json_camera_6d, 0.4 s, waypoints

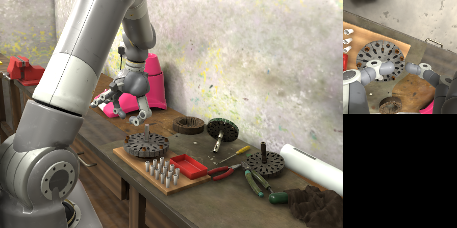R -142 18 1282, -18 89 43, -79 -38 47, 20, tips 0 -23 158, 30 124 158, 0 20 160, -30 124 158. Camera 611, 5 -93 -35
{"arm": {"position": [-0.142, 0.018, 1.282], "rotation": [-0.585, 0.254, -0.770, -0.792, -0.384, 0.474], "gripper": 0.020, "thumb": [0.000, -0.023, 0.158], "index": [0.030, 0.124, 0.158], "middle": [0.000, 0.020, 0.160], "ring": [-0.030, 0.124, 0.158]}}

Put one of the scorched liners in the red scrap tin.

{"arm": {"position": [-0.148, 0.075, 1.306], "rotation": [-0.578, 0.264, -0.772, -0.787, -0.430, 0.442], "gripper": 0.020, "thumb": [0.000, -0.022, 0.158], "index": [0.030, 0.125, 0.157], "middle": [0.000, 0.021, 0.160], "ring": [-0.030, 0.125, 0.157]}}
